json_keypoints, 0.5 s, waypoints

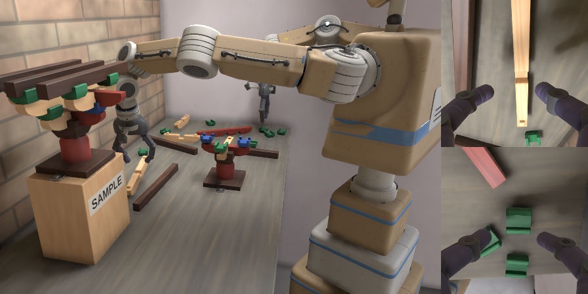R 528 -167 69, -1 0 -100, 40 -92 0, 45, tips 0 -31 146, 0 30 146. L 528 462 80, 16 -20 -97, 74 67 -2, 41, tips 0 29 146, 0 -29 147. Base. Camera -271 974 487, 63 -68 -37, -74 -68 1
{"right": {"points": [528.9, -166.3, 188.9, 515.4, -136.7, 68.9, 541.1, -196.5, 68.9], "thumb": [0.0, -31.3, 146.3], "index": [0.0, 30.3, 146.1]}, "left": {"points": [508.5, 485.8, 196.3, 550.4, 482.4, 79.8, 505.2, 441.4, 80.8], "thumb": [0.0, 29.1, 146.3], "index": [0.0, -28.5, 146.6]}, "base": [0.0, 0.0, 0.000]}

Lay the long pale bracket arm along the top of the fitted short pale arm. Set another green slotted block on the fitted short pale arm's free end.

{"right": {"points": [532.8, -169.1, 181.4, 519.3, -139.5, 61.4, 545.4, -199.3, 61.4], "index": [0.0, 29.7, 146.2]}, "left": {"points": [516.6, 492.0, 179.3, 560.4, 489.5, 63.4, 514.7, 448.3, 63.4], "thumb": [0.0, 29.3, 146.4], "index": [0.0, -28.9, 146.7]}, "base": [-0.1, -0.2, -0.001]}
